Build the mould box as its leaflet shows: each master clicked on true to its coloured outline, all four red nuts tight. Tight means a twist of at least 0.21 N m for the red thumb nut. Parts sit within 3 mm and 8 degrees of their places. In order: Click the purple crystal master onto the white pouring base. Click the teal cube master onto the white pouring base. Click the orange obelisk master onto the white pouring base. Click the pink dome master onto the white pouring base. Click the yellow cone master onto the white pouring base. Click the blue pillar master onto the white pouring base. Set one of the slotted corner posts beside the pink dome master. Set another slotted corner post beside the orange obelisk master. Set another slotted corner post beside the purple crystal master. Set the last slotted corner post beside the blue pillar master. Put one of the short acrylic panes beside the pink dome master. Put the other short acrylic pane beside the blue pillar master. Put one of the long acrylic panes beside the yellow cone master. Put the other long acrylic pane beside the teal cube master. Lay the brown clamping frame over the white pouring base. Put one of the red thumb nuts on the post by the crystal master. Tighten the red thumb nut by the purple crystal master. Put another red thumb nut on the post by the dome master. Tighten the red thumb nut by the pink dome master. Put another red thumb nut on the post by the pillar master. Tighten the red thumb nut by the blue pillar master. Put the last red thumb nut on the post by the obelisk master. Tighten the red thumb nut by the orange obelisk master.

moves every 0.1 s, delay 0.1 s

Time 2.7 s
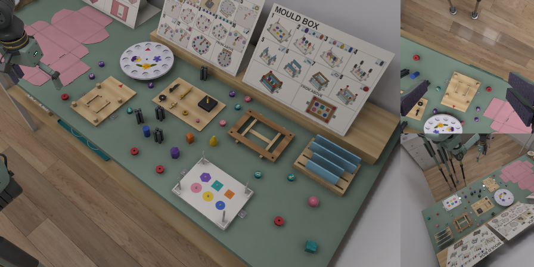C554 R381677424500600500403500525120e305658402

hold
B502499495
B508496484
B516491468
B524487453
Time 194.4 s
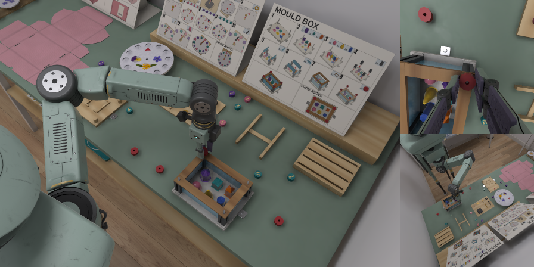C554 R500725399500600500548500588025e409659402

hold
hold
R500500500500523500500
R500500500500546500500e500518506
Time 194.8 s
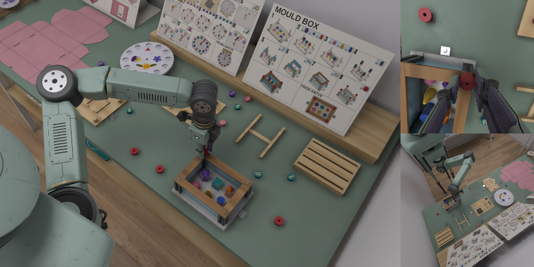C554 R500725399500600500551500586025e409659402

R500500500500556500500
R500500500500555500500
R500500500500557500500
R500500500500557500500
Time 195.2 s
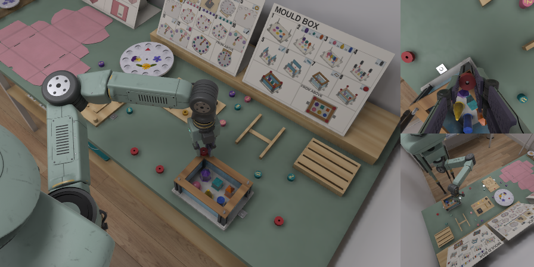C554 R500725399500600500597500522025e409666404

R500500500500557500500
R500500500500557500500e502516504
R500500500500557500500
R500500500500557500500
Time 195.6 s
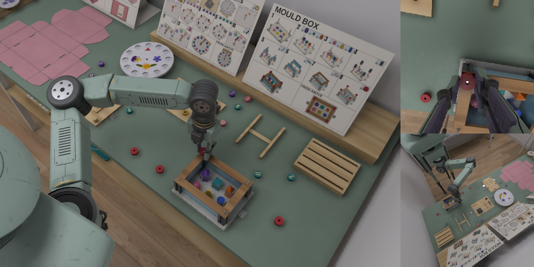C554 R500725399500600500582500442025e410672406

R501500500500556500500
R501500500500556500500
R501500500500557500500e500498500
R500500500500557500500
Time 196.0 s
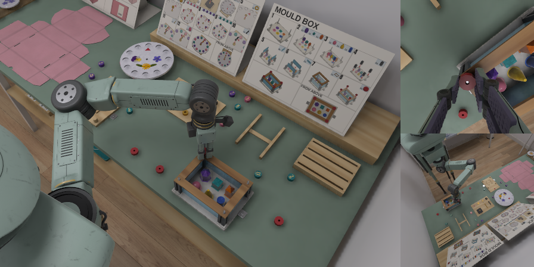C554 R500725399500600500513500401025e411678407

R500500500500557500500
R501500500500554500500e501500500
R501500499500545500500e499489498
R500500499500534500500
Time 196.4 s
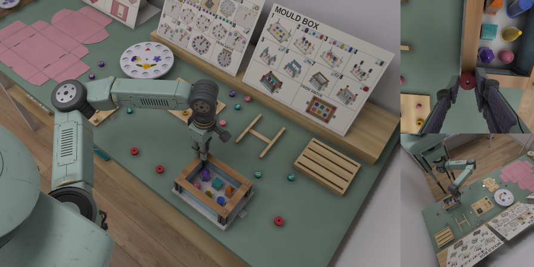C554 R500725399500600500439500421026e411678407

R500499499500520500500
hold
hold
hold
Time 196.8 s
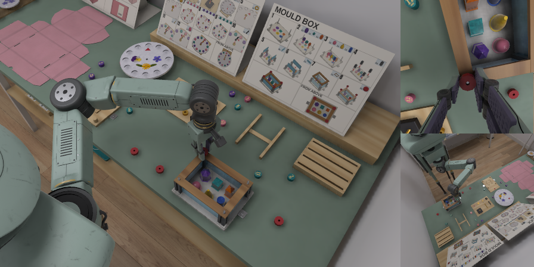C554 R500725399500600500422500437025e411676407

hold
R499499500500501500514
hold
hold
hold
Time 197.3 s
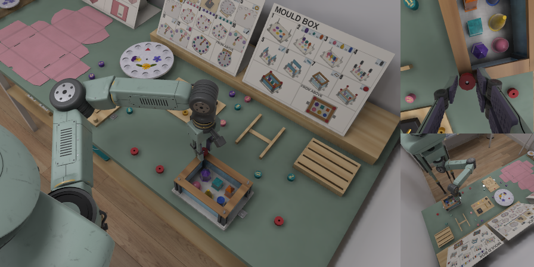C554 R500725399500600500422500438036e410676407

hold
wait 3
R500488500
R497477500500499500508
R483479503500492500500
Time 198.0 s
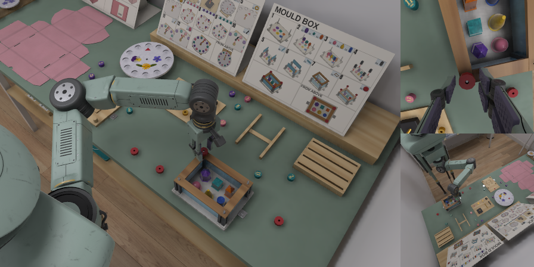C554 R500723399500600500422500438039e410675406

R467487507500484500500e466483487
R458498510499481500500e455480481
R457507509499481500500
R457513509500481500500
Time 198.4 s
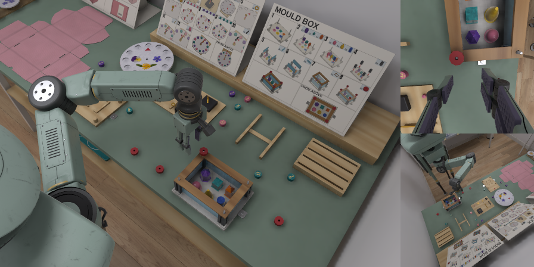C554 R488717402500600500435500424047e398668401

R457514510500481501500
R456514510500480501500
R456514509500480500500
R457514509500481500500
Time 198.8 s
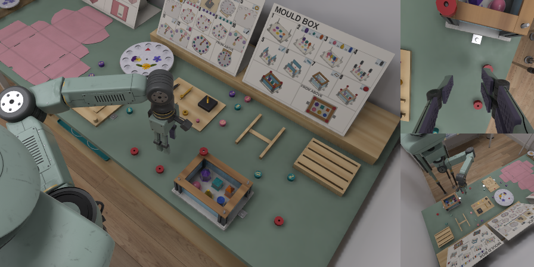C554 R469723406500600500459500409047e380670393

R458514510500481501500
R458515509499481501500
R460515508499481500500
R467514507500481500500
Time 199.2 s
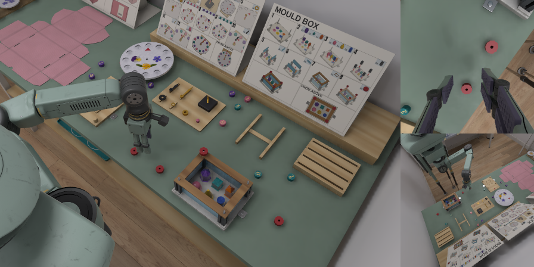C554 R451729409500600500487500401047e365673381

R476513505500482501500
R488508503500488501500
R496503501
hold
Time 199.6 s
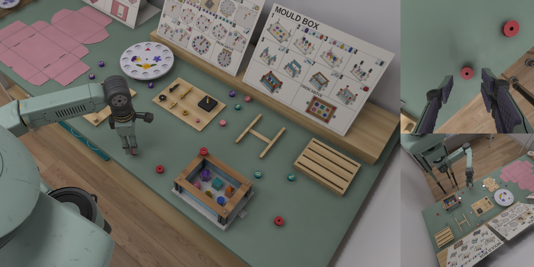C554 R440734411500600499511499401047e358675374

hold
R501515500500498500500
R501528499500496500500
R500526499
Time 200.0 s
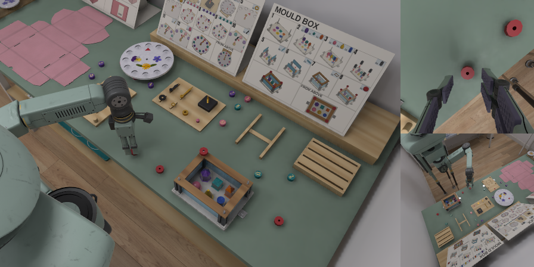C554 R440736412500600500513500401047e358676374

R500514500
R500506500
hold
hold
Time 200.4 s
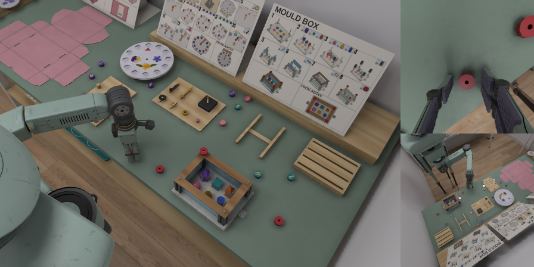C554 R440744411500600499515500401047e358680374

R499500500501500500460
R499500500500500500460
R500500500500500500460
R501500500500500500460
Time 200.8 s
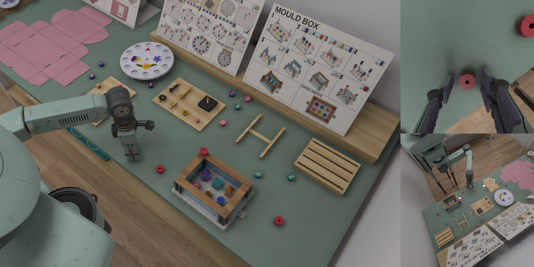C554 R440744411500600500515500401043e358680374

R500500500500500500464
hold
hold
hold
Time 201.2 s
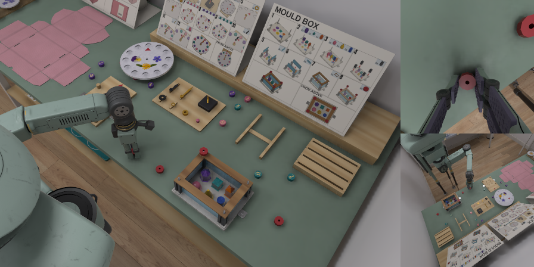C554 R440744411500600500515500401026e358680374

hold
hold
R500486500
R502472498500499500500
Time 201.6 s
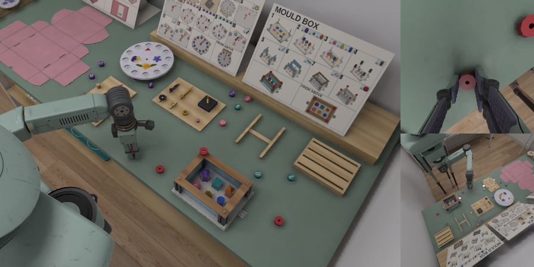C554 R440744411500600500515500401026e358680374

R511467490500493500500
R522469481500487500500
R531474473500483500500
R534480470499483500500
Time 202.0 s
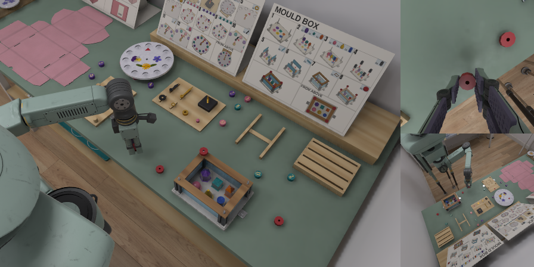C554 R444732407500600501525501403026e360672375

R535484468499483500500
R536485468499483500500
R537485468500483499500e529481518
R536486469500484499500e532495524
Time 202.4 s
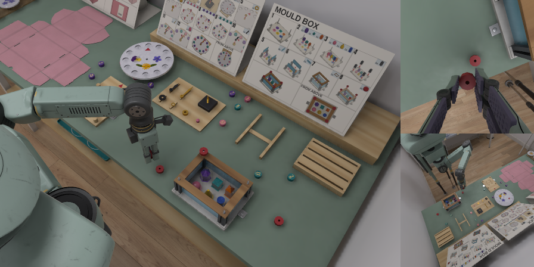C554 R459724394499600500549501413026e370661382

R536487469499484499500e536498525
R535489469499483500500e539499525
R530492473500483500500e536496519
R522497481500485499500e526500514
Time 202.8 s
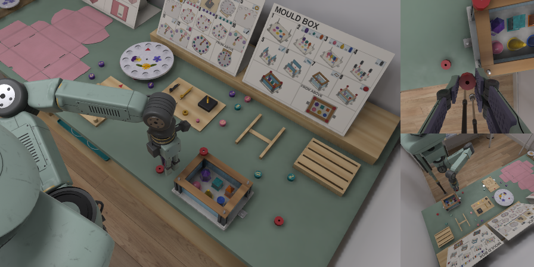C554 R475718381499600500569501427026e386659392

R512502490499490499500e515508511
R504507497e506513508
R500508500e501510504
R499507500
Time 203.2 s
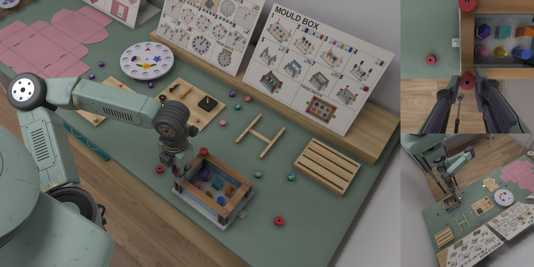C554 R481719375500600500579500438026e393661397

hold
R500501500
hold
hold
R500503500
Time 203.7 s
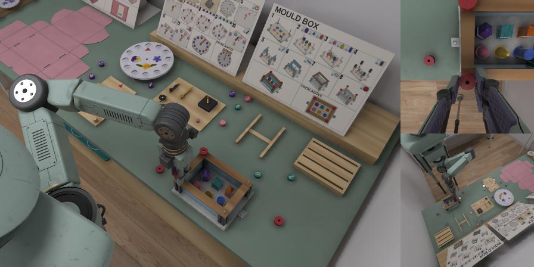C554 R481720375500600500579500438026e393662397

R500505501
R500507500
R500507500
R500507500
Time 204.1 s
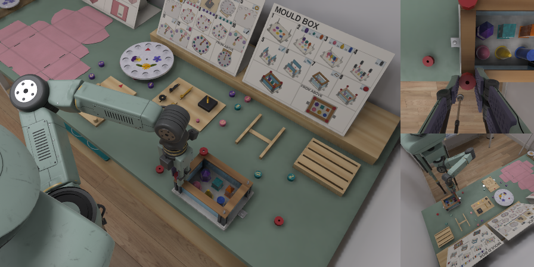C554 R481723375500600499579500438026e393663398

R500506500
hold
hold
R500502500500522500500
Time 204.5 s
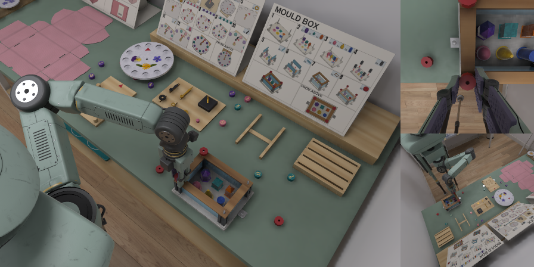C554 R481724375500600500578500438025e393663398

R500502500500544500500
R500502500500553500500
R500502500500553500500
R500502500500553500500
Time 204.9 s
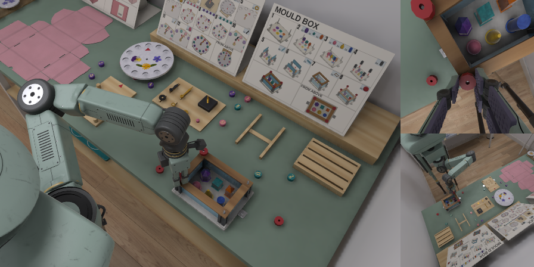C554 R481724376500600500530500405025e394669400

R500502500500554500500
R500502499500554500500e502508502
R500502499500554500500
R500502499500554500500e500501500
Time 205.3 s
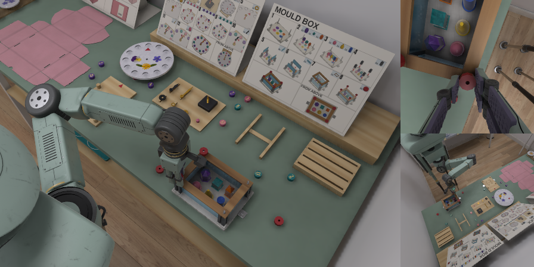C554 R481724376500600500453500412025e396676402

R500502499500554500500e500498499
R500502499500553500500e499501500
R499502499500554501500e500499500
R499502499500554501500
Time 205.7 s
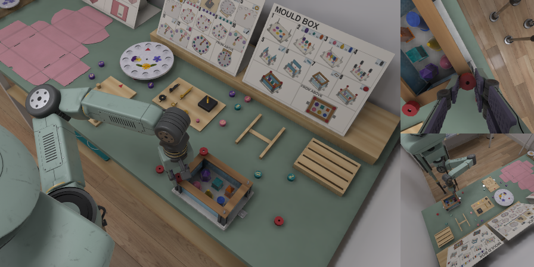C554 R481724376500600500405501470025e396677402

R499502499500554501500e499499500
R499502500499554501500e499500500
R499502500500553501500e501504501
R499502500500554501500e500500500
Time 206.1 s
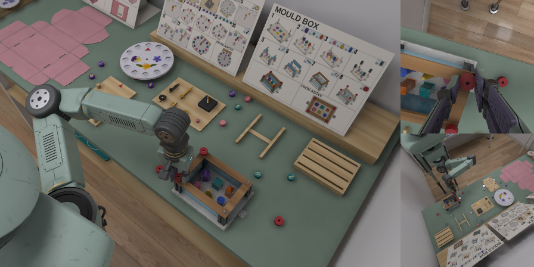C554 R481724375501600500411500546025e396677402

R499502500500554501500e501503501
R499502500500553501500e501496499
R499502500500553501500e500498500
R499502500500543501500
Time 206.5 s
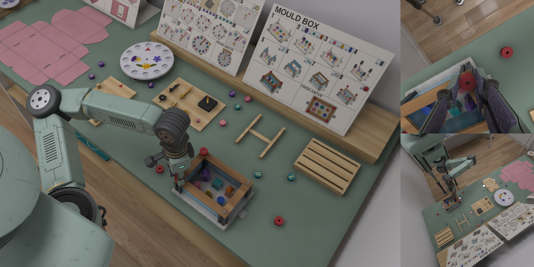C554 R481724375501600500471500596025e396677402

R499502500500531501510
R499502500500518500500
hold
hold
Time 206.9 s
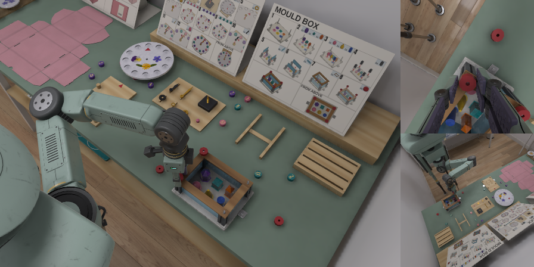C554 R481725375501600500509500600034e396680403

R500499501
hold
hold
hold
R500500500500478500500
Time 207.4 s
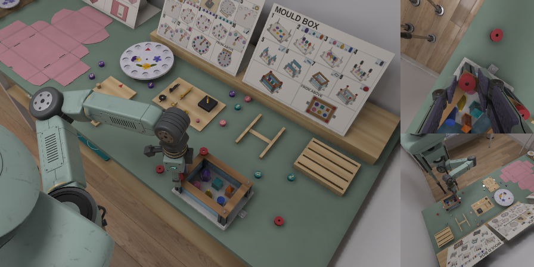C554 R481725376500600500509500600036e396680403

R500500500500456500500
R500500500500447500500
R500500500500446500500
R500500500500445500500e496472491
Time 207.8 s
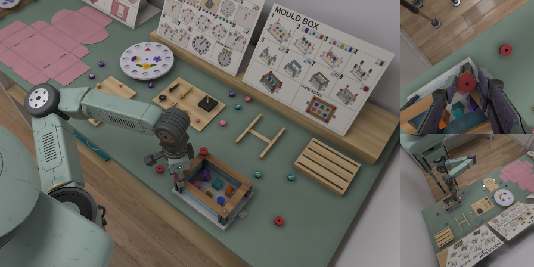C554 R481725376500600500459500591035e395675402

R500500499500445500500
R500500500500445500500
R500500500500445500500
R500500500500447500500e498493497
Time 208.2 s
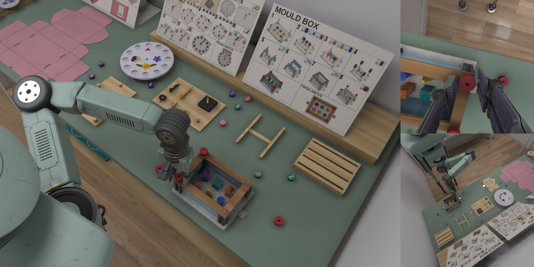C554 R481725375500600500405500532035e394663398

R500499500500447499500e498498498
R500500500500445499500e499502500
R500500500500446500500e500499500
R500500500500445500500e500503501
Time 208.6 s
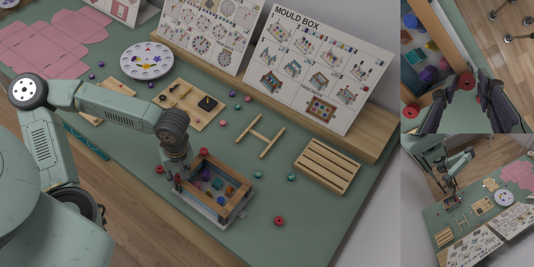C554 R481725375500600500411500455036e393660397

R500500500500446500500e500497499
R500500500500447500500e500501501
R500500500500446500500e500497499
R500500500500446500500e500502500
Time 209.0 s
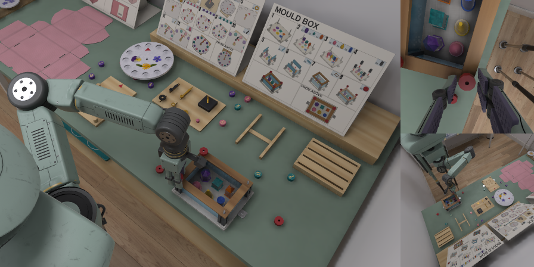C554 R481725375500600500472500404035e393660397

R500500500500446500500e499498499
R500500500500446500500e500502501
R500500500501445500500e500497499
R500500500501445500500e500502501
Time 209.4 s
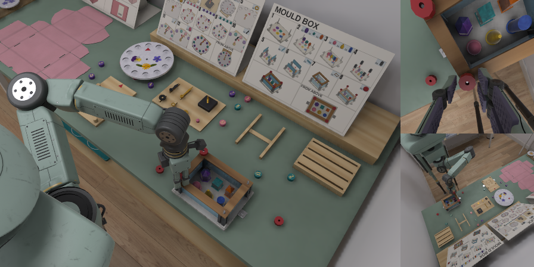C554 R481725375500600500549500413035e393660397

R500500500500445500500e500501500
R500500500500445500500e500504502
R500500500500446500500e500499500
R500500500500445500500e500502501
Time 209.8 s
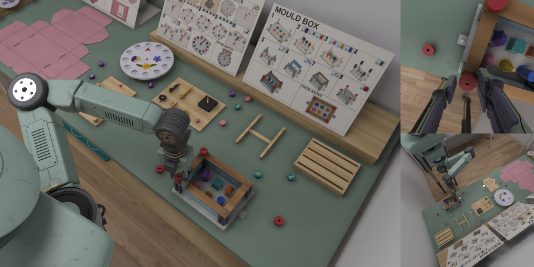C554 R481725375500600500597500475036e393661397

R500500500500445500500
R500500500500445500500e500498499
R500500500500449500500e499498499
R500501500500468500500
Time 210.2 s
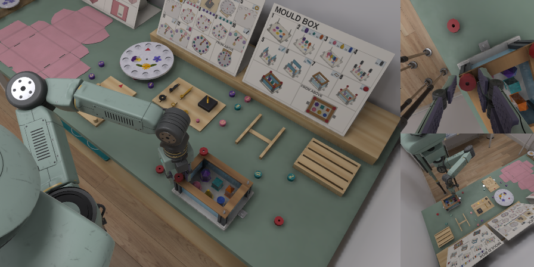C554 R481725375500600500585500553035e393659396

hold
hold
R500500500500500500465
hold
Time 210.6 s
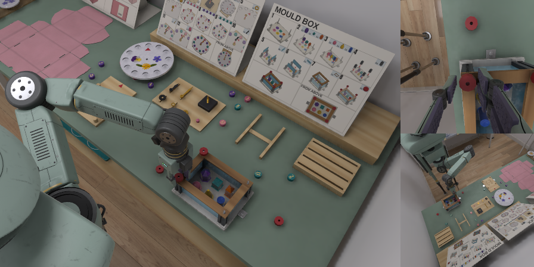C554 R481725375500600500566500575036e393658396

hold
hold
hold
hold
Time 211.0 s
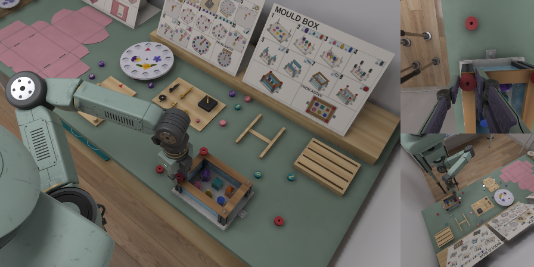C554 R481725375500600500566500575026e393658396

hold
hold
hold
hold
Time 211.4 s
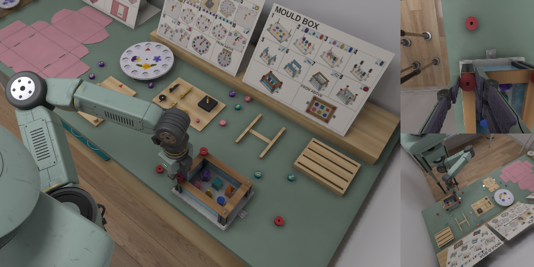C554 R481725375500600500566500575025e393658396

R500500500500523500500
R500500500500547500500e501524510
R500500500500556500500
R500500500500557500500
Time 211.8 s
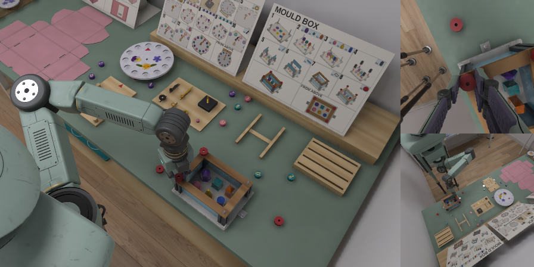C554 R481725375500600500592500540025e394662398

R500500500499556500500
R500500500499557500500e505526508
R500499500500555500500
R500499499500556500500e502513504
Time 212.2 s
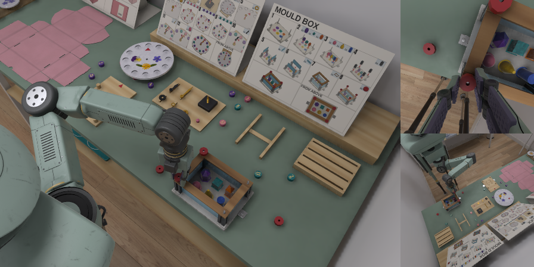C554 R481725376500600500591500459025e395673401

R500499499500557500500e501504501
R500499499500557500500e501504501
R500499499500557500500e499500500
R500499499500557500500
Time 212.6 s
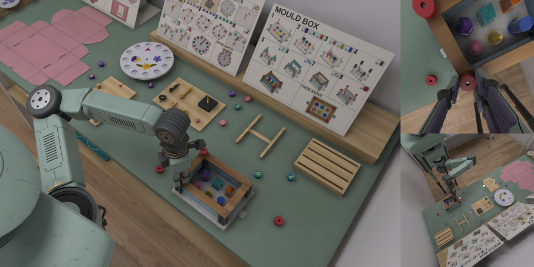C554 R481725376500600500531500405025e396678403

R500499499500556501500e500496500
R499499499500557501500e500497500
R499499499500557501500e498493499
R499499499500556501500e500498500
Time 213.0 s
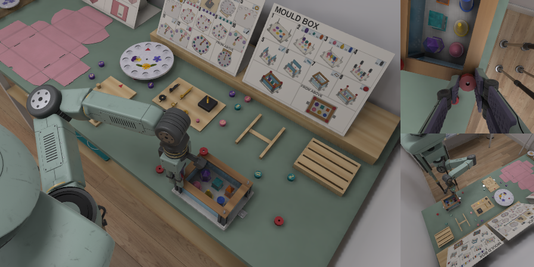C554 R481725376500600500451500413025e396678403

R499499499500557501500e499497500
R499499500500556501500e501498500
R499499500500556501500e501501501
R499499500500557501500e499497500
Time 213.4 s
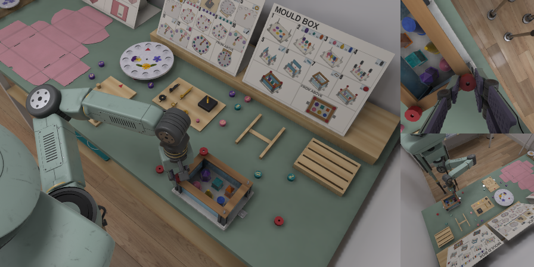C554 R481725375500600500402500479025e396677402

R499499500500556501500
R499499500500557501500e500497500
R499499500500556500500e499500500
R499499500500557500500e500497499
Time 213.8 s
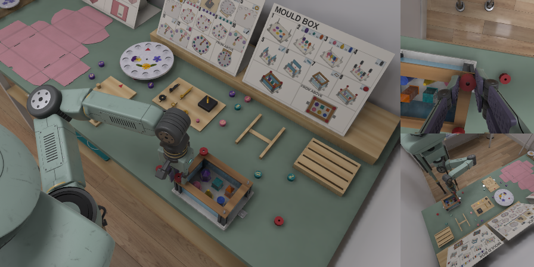C554 R481725375500600500418501558025e396678403

R499499501501557500500e501498499
R499499501501554500500
R500499501500545500500
R500499501500532500510
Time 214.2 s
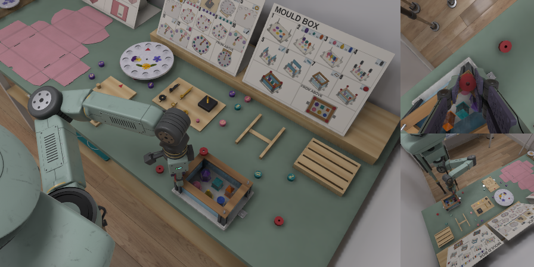C554 R481725375500600500486500599025e396679403

R500499501501517500500
hold
R500500500500501500500
hold
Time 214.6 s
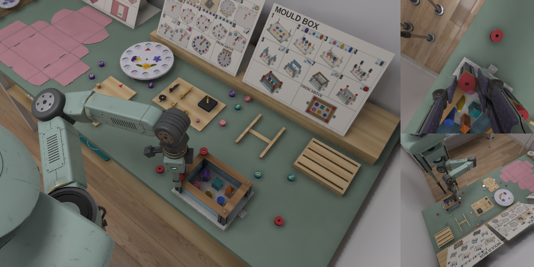C554 R481725376500600500508500600035e397682404

hold
R500500499500491500500
R501500499500481500500
R501500500500467500500
R500500500500454500500
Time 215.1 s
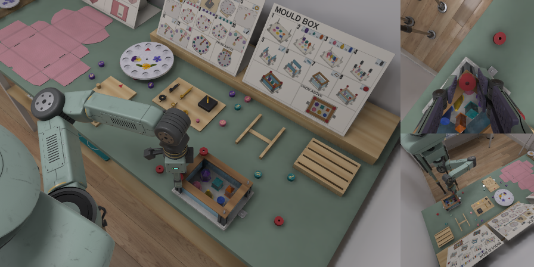C554 R481725375500600500495500600035e397681403

R500500500500448500500
R500499500500447500500e496475493
R500499500500447500500
R500500500500448499500
